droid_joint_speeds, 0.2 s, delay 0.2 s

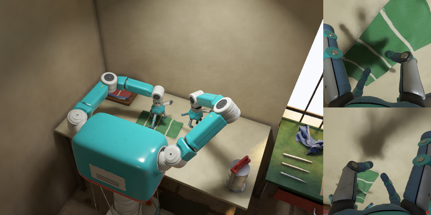R joints 125 61 -123 110 -62 59 75, 442 -239 129, -1 -1 -100, -94 35 1, 27, tips 0 -21 123, 97 0 108, 0 20 123, -96 0 109. L joints 96 25 -85 84 -85 79 -10, 460 5 57, 0 0 -100, 4 -100 0, 48, tips 0 31 123, 96 0 109, 0 -30 123, -96 0 109. Torso joints 334. Base. Camera -716 -554 1460, 64 29 -71, 41 -91 0

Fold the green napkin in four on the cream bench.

[0.00, 0.00, 0.00, 0.00, 0.00, 0.00, 0.00, 0.78, 0.000, 0.000, 0.000, 0.000, 0.000, 0.000, 0.000, 0.000, 0.000, 0.000, 0.000, 0.000, -0.01, -0.02, -0.01, -0.02, -0.01, -0.01, 0.02, 0.62, 0.000, 0.000, 0.000, 0.000, 0.000, 0.000, 0.000, 0.000, 0.000, 0.000, 0.000, 0.000, 0.000, 0.000, 0.000, 0.00]
